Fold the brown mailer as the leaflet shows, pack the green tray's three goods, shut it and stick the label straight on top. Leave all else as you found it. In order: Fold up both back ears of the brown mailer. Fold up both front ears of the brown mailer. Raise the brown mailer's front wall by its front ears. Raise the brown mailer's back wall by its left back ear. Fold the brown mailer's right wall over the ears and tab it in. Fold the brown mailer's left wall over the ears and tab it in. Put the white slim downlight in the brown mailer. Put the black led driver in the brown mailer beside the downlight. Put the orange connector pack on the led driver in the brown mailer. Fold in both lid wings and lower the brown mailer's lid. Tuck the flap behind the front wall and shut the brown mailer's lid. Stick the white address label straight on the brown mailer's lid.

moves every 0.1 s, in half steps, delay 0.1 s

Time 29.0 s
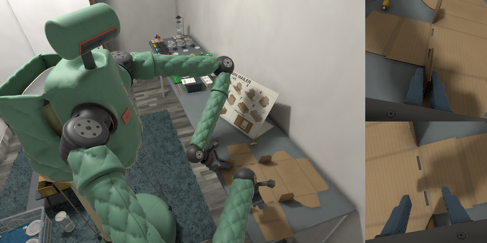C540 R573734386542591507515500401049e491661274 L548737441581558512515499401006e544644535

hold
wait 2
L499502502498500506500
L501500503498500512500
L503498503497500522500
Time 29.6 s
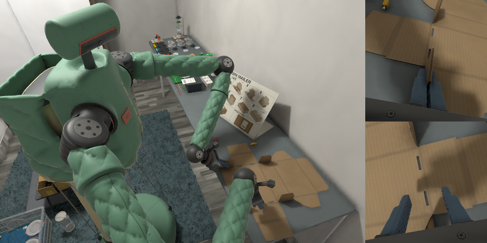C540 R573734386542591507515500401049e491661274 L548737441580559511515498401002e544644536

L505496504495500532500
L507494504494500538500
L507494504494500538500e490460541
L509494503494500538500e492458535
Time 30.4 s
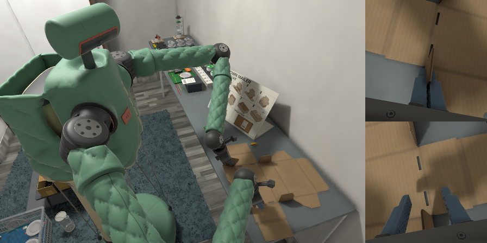C540 R573734386542591507515500401049e491661274 L552734441543590506516499401002e540632552

L509500505494500538500
L511500504494498538500
L511500504494498538500
L511502504495500539500
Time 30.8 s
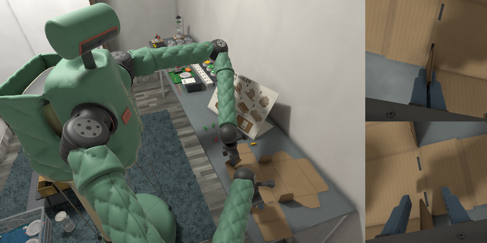C540 R573734386542591507515500401049e491661274 L554733442516599501516499401002e538629557

L511504506495500539500
L511504504495500539500
L509506503494498538500
L509506503494498536500
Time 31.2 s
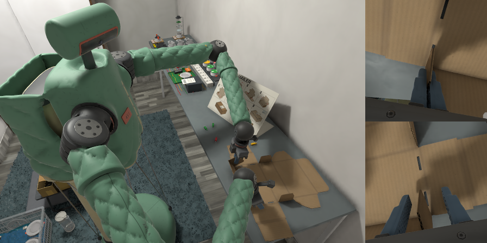C540 R573734386542591507515500401049e491661274 L557733442488599497516499401002e537632558

L509506505496500537500
L507506504496500537500e509530473
L508508503494500536500e507534473
L507508504496500530500e508532471
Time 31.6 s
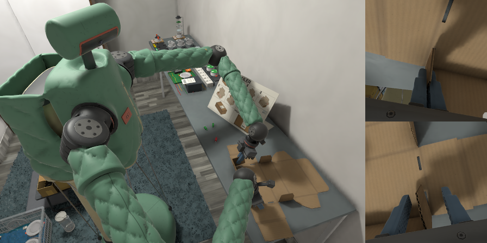C540 R573734386542591507515500401049e491661274 L559734442461592493517500401002e537638557

R497500503 L505506504497500522500
L501506503497500516500
L499504502499500510500
hold
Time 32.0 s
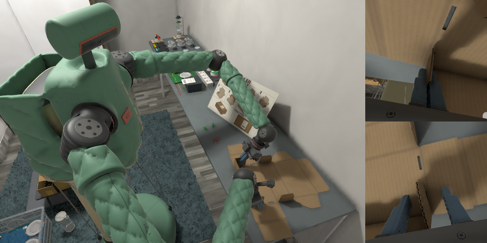C540 R573734386542591507515500401049e491661274 L561735443445583491517500401002e537644554

hold
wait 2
R497500501500500500460
R497500501500500500460
R497502501500500500460
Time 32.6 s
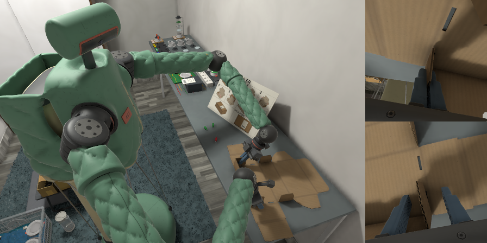C540 R573734386542591507515500401049e491661274 L561735443444582491517500401002e537644554

R499502502500500500467
hold
hold
hold
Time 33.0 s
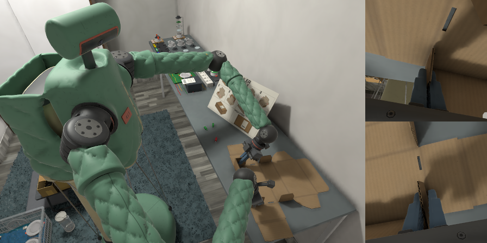C540 R573734386542591507515501401009e491661274 L561735443444582491517500401002e537644554

hold
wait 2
L499502504499500502540
R497500501500500500500 L499502504499500502540
L499502504500500500540
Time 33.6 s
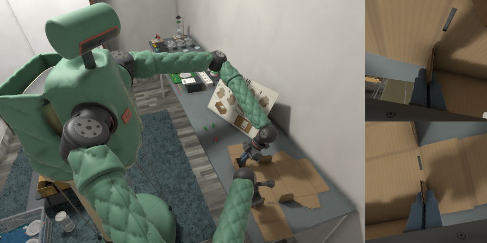C540 R573734386541591507515500401002e491661274 L561735443444582490517500401002e537644554

L497500501500500500537
hold
hold
L505502504
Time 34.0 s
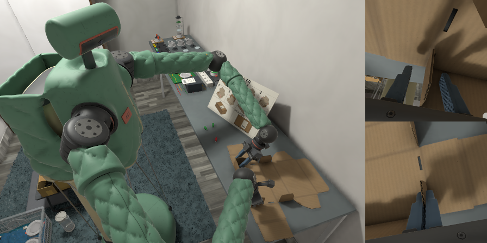C540 R573734386542590507515500401002e491661274 L561735443444582490517500402045e537645554

L519502506499502502500
L542500508
L566498512501502504500e516502459
L582498515501502504500e519502449
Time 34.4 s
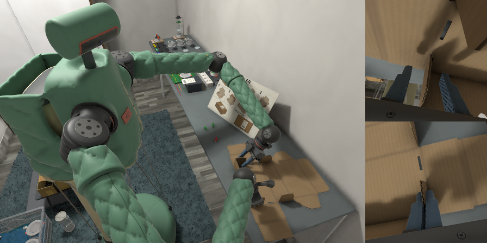C540 R573734386542590507515500401002e491661274 L566735443443581490516500401045e538645552

L586500514498502506500e522506440
L578504513498500506500
L568510512497500508500
L551516511497502509500
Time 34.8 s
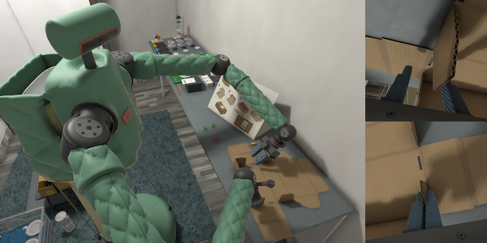C540 R573734386542591507515500401002e491661274 L584735446439578490516500401045e541646543

L539518509496502511500
L529516508497500509500e512522439
L521514507497500508500
L516508503499500504500
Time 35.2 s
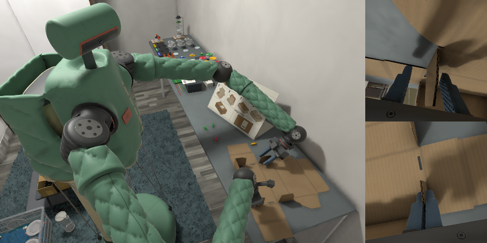C540 R573734386542591507515500401002e491661274 L594738448432573489515499401045e543651534

L509508503499500502500
L505506504
hold
L497500501500500500500
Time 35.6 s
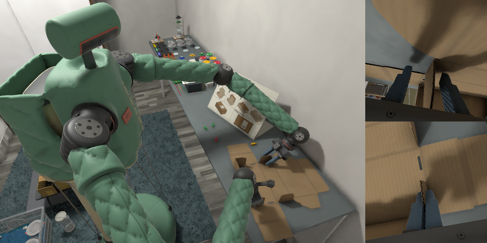C540 R573734386542591507515500401002e491661274 L597740448430571488515498401045e543653531

hold
hold
L497502501500500500460
L497502501500500500460
L497500501500500500460
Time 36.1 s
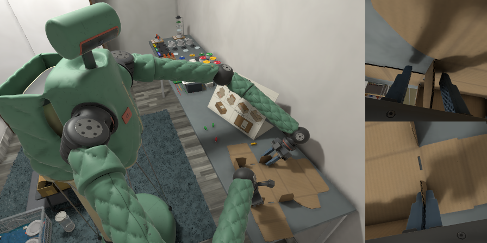C540 R573734386542591507515500401002e491661274 L597740448430571488515498401044e543653531

L497500501500500500465
hold
hold
hold
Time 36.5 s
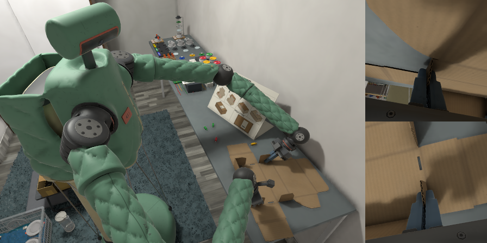C540 R573734386542590507515500401002e491661274 L596740448430571488515498401002e543653530

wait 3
L499500504502500494500
L497496503503500486500
L497494501504502474500
L496490501505502466500e503464522
L494490500506502462500e502456526
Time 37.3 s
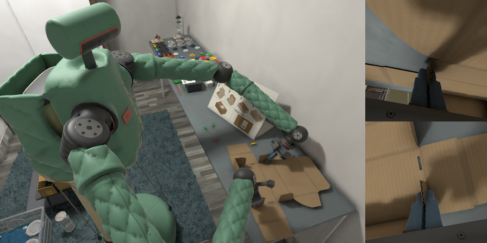C540 R573734386542590507515500401002e491661274 L596739448437577490514498401002e543650535

L493490502505502461500e502458524
L494490500505502461500
L491490501505500461500
L489492501505500460500
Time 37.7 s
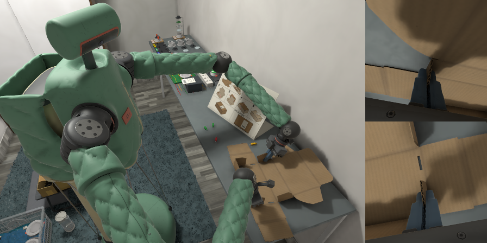C540 R573734386542591507515500401002e491661274 L595737447461592493514498401002e542640544

L489492501505502460500
L489494501506502462500e503462505
L489494501506502462500
L487494500506502462500
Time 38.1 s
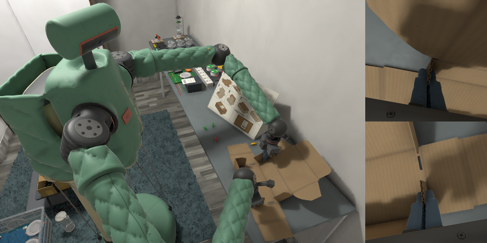C540 R573734386542591506515500401002e491661274 L593735447488599497513499401002e541632551

L487496502506500462500
L487498502506500462500
L487500502506502462500
L487500500505502461500
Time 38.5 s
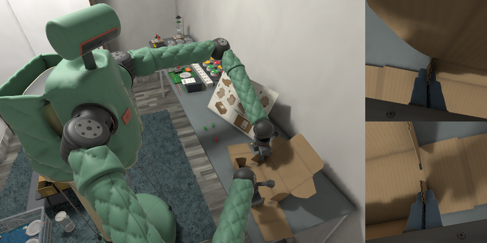C540 R573734386542591507515500401002e491662274 L591734447516599501513499401002e540626553

L487500500506502462500
L487500500506500462500
L487502500507500460500
L487504500506502462500e509510480
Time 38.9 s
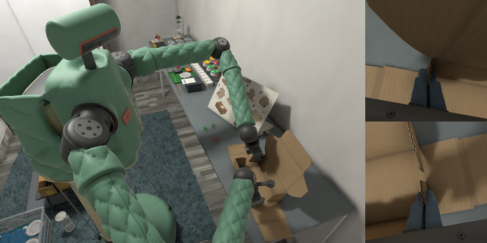C540 R573734386542591507515500401002e491662274 L588733446543590505513499401002e540626553

L487506502506502464500
L489506501506500470500
L491506501504500476500
L494506500503500484500
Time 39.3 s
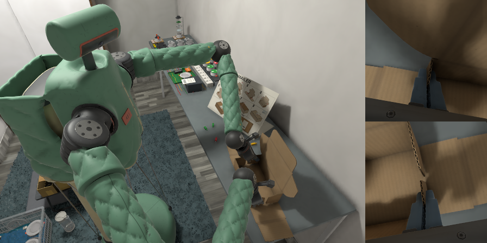C540 R573734386542591507515500401002e491662274 L586734446565576508512500401002e541629551

L495506503501500490500
L496506501501500490500
hold
hold
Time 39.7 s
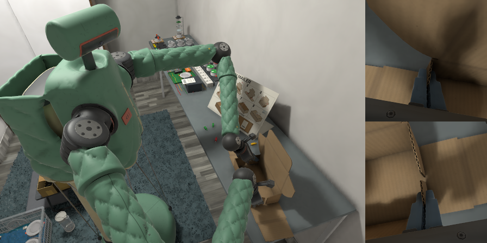C540 R573734386543590507515500401002e491662274 L585734446569572509513500401002e541631550

hold
R497500501499500502510
R497500501499500502508
hold
hold
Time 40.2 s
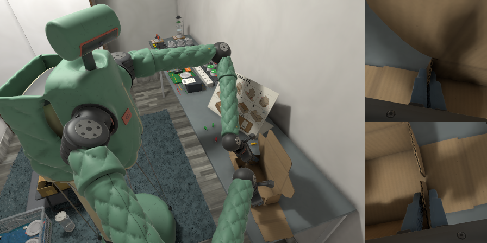C540 R573734386542590507515500401012e491662274 L585733446570571509512500401002e541631550

R499492502
R501478503
R501454503
R502430501500500500500
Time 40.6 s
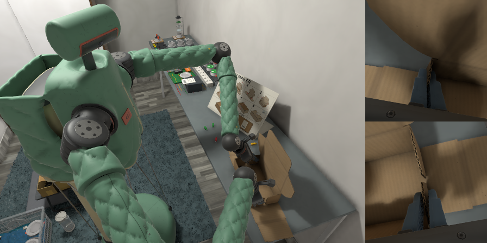C540 R573732386542591507515500401010e491661274 L585734446569571509512500401002e541631550

R510428482507498498500
R521450450518496496500
R525478424529494495500 L497508503496500492500
R527492414533496496500 L496508505488500492500
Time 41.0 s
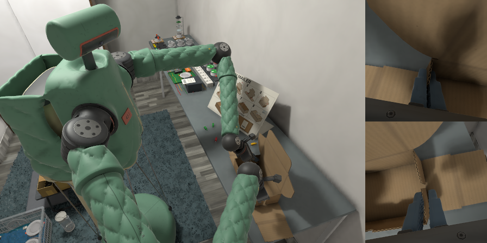C540 R576719381543590513517506402010e486654268 L585734446569571508512500401002e541631549

R527502414533500503500 L497508509482500492500
R527508420530504510500 L496508511480500491500
R525514426529508514500 L497508509485500493500
R524518428528510516500 L498508506494502494500
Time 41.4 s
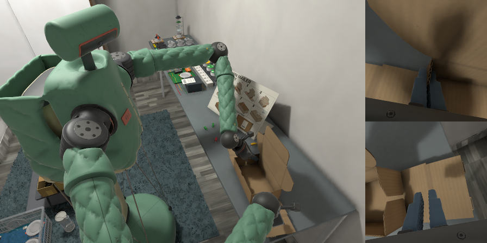C540 R582718363541585534517530406010e470649258 L585733447571571501513488402002e538633557

R523520425528510518500
R520522429526510517500 L497508501
R514534446523506514500e499510502 L497508501500500494500
R509550473520502511500
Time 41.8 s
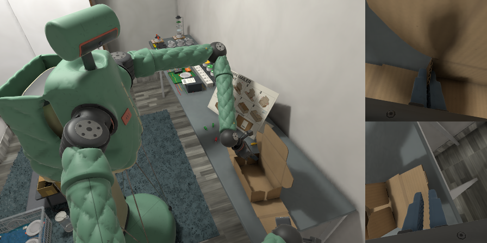C540 R587723346533581548505550413010e464649255 L585733447571570498512485402002e537634558

R504554495512498508500
R499544504507498504500
R497524509504498501500
R494510517
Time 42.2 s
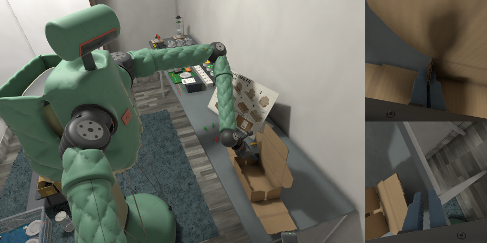C540 R589733343528577557501559419010e465653256 L585734447571571498512485402002e537634559

R493500527
R491496539
R492488548 L497508501502500494500
R492476548 L497508501504500495500
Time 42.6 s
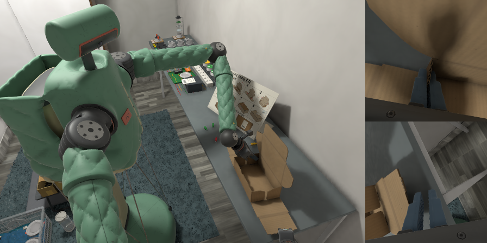C540 R587734348528577558502560420010e466655257 L585733447571570498512485402002e537634559

R490468556498500499500e528494511 L499506497506500494500
R490468560496502499500e532492513 L502506494506500494500
R491468558492502497500e532492513 L502506494508500494500
R490472556491502497500 L502506494509500492500
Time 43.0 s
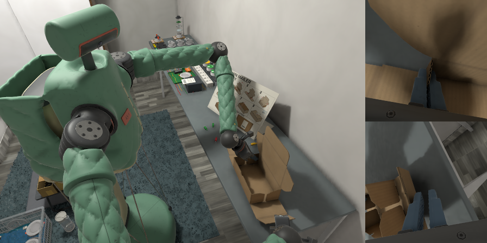C540 R586727358529577557502559419010e469653258 L585734447570572503513491401002e538633556

R491474552491500497500 L502506494509500492500
R493482540492500497500 L501506496506500494500
R495486528494500498500 L501506496504500493500
R496492520494500498500 L501506496503500492500
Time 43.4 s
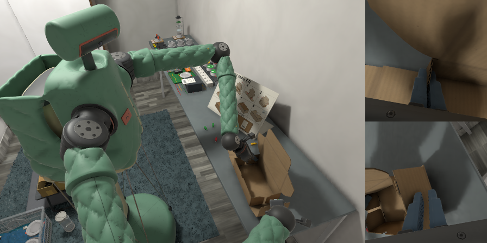C540 R585722368530580551502553415010e474651260 L585734447569572508513499401002e540631551

R496496511
L501506496503502492500
R499502504
hold
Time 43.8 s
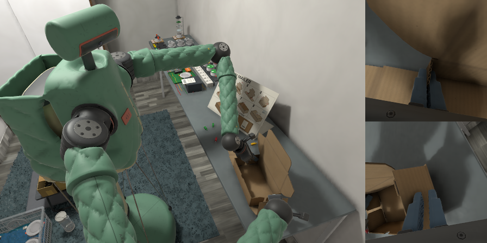C540 R584720370531582549502551414010e475651260 L585734447569572509513500401002e541631550

hold
R501500504497496497540
R503500505492492493540
R504498506485486489540
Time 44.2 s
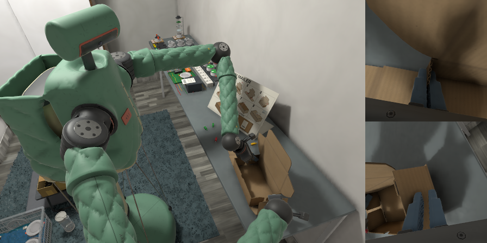C540 R584720370531582549504550414010e475651260 L585734447569572509512500401002e541631550

R504496508480480485540
R504494512477480482532
R502496518475484481500
R497496528473494480500
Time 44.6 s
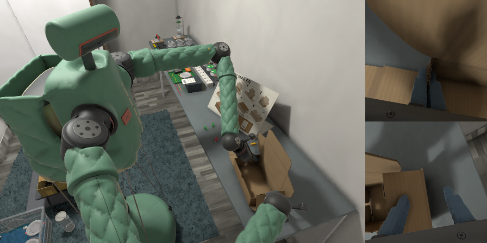C540 R586719371534584542520537409066e478650262 L585734446569572509512500401002e541631550

R491494539471504480500
R490496547473510480500 L500506500
R495500547476514483500e552514539
R499510546480514485500
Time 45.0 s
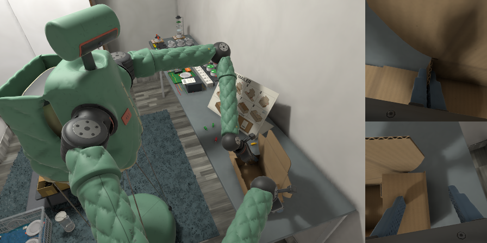C540 R585718378546585525523515404069e484652266 L585734446569572508512500401002e541631550

R507522542483512488500
R514536534489508490500
R519542525494504494500
R516546514493502496500
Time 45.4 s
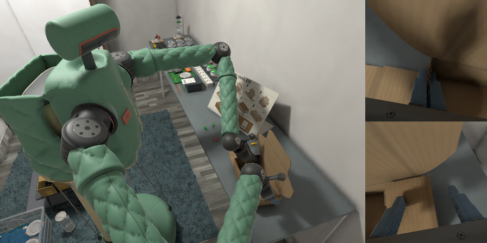C540 R586722387555583510516502401069e493658274 L585734446569572508512500401002e541631550

R511548510491502497500
R509548505486502497500
R506538502482500498500
R503524499484500497500
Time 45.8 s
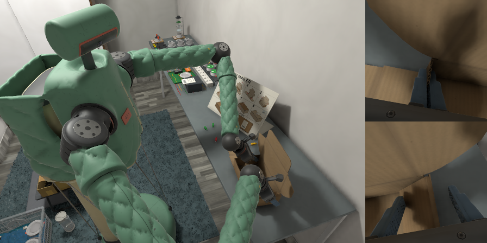C540 R589731389557582505515495401070e497663279 L585734446569572508512500401002e541631550

R498512499488500498500
R496504501
R497502501
hold
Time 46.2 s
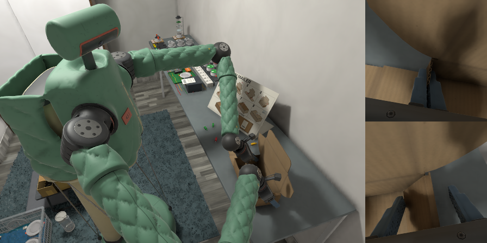C540 R589734389558581498515486402069e499664282 L585734446569572508512500401002e541631550

hold
R499500502500500500460
R499500502500500500460
R498502499498500499460
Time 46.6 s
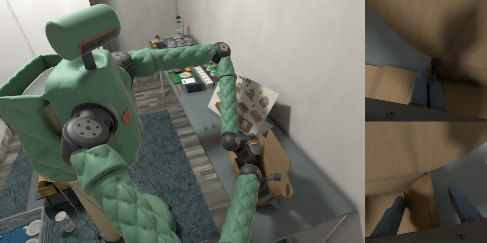C540 R589734389558581498515487402070e499664282 L585734446569572508512500401002e541631550

R498502499498500499460
R499500502501500498473
R499498502
R496502505498500499500
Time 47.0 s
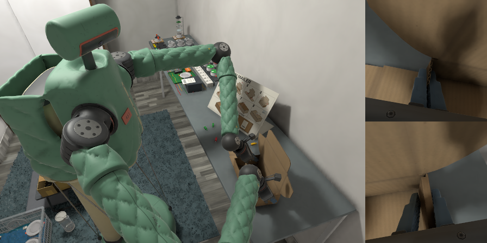C540 R590734388558581498515487402013e499663281 L585734446569572508512500401002e541631550

hold
R498502506496502499495
hold
R496502505496500499500
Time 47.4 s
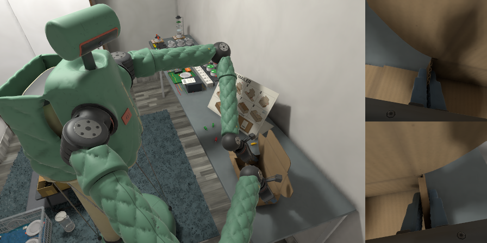C540 R590734388558582500515489402012e498663281 L585734446569572508512500401002e541631550

R496502505501500498500
R498504506504502499500
R499504504506502500500
R497502503506500500500
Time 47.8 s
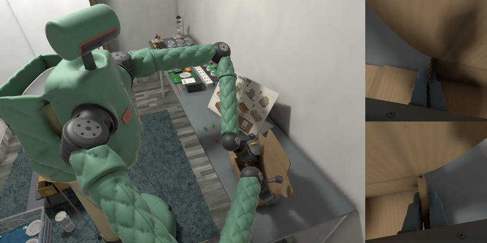C540 R590734389557582504515494401010e497664280 L585734446569572508512500401002e541631550

R497502503504500499500
R497500503504500501500
R497500503504500501500
hold
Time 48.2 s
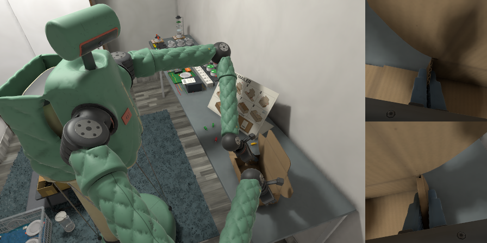C540 R590734389557582507515499401009e496664279 L585734446569572509512500401002e541631550

R497500503502498501500
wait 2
R497506503
R497514503
R497526503
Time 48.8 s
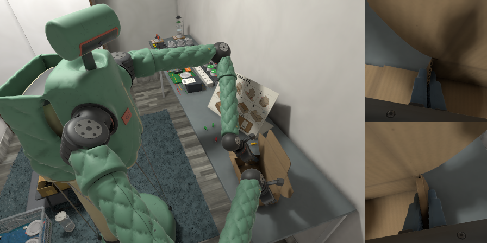C540 R590734389557582508514500401009e495664278 L585734446569572508512500401002e541631550

R497536503
R497542503
R497544503
hold
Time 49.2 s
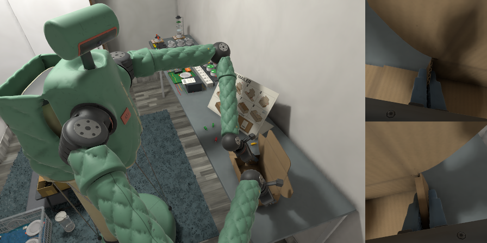C540 R590736389557581507513500401010e495665279 L585734446569572509512500401002e541631550

hold
hold
R497538503502496501504
R499540504
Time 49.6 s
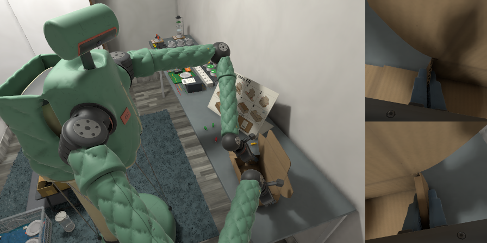C540 R589736389556582507513499401009e496665279 L585734446569572509512500401002e541631550

R499542504501496498500
R499544502
R502540501
R504538501
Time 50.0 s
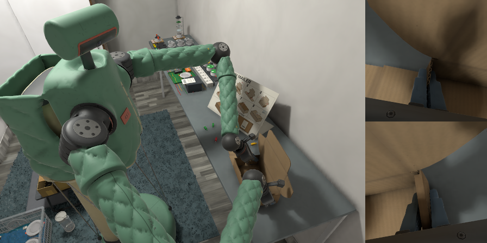C540 R589738389552585508515500401013e497665280 L585734446569572509512500401002e541631550

hold
hold
R504526501502500488486 L499506502501500492510
R502516501501500492500 L499502502501500492508
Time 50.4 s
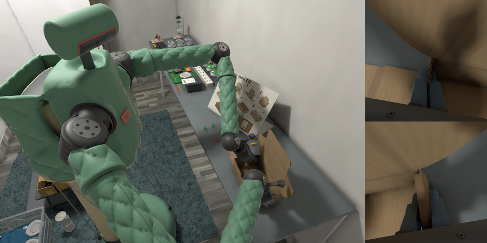C540 R588738389550586508515500401014e497664280 L585734446569572509512500401002e541631550

R501508504501498492500 L497490501
R498502506502498494500 L491472501
L483440501e502460501
Re499504502 L475418506498500499500e497442516
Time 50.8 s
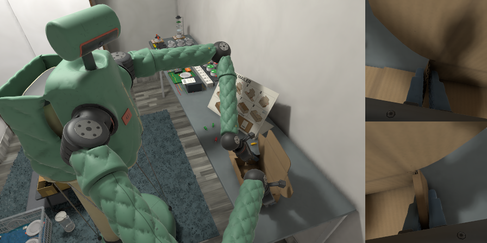C540 R589738389549587507515500401009e497664280 L584730446570570509512500401010e541630550

L470436526490504509500
L470466551483508520500
R497504501509500499500 L471488566478512527500
R498504499518502502500 L473498569478512527500
